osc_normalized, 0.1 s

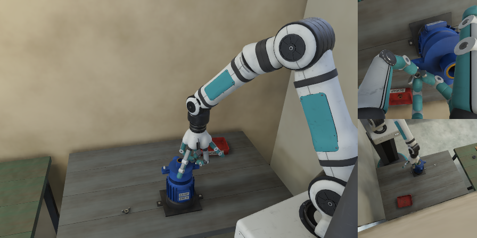R 520 134 197, 0 0 -100, 98 17 0, 13, tips 0 -14 133, 102 -34 138, 8 12 133, -9 12 133, -103 -33 138. Base. Camera -203 558 890, 77 -37 -52, -43 -90 1

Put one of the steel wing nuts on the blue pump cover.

[-0.001, 0.000, -0.016, 0.000, 0.000, 0.000, 1.00, 0.000, 0.000, 0.000, 0.000, 0.000, 0.000, 0.000, 0.000, 0.000, 0.000, 0.000, 0.000, 0.000, 0.000, 0.000, 0.000, 0.000, 0.000]
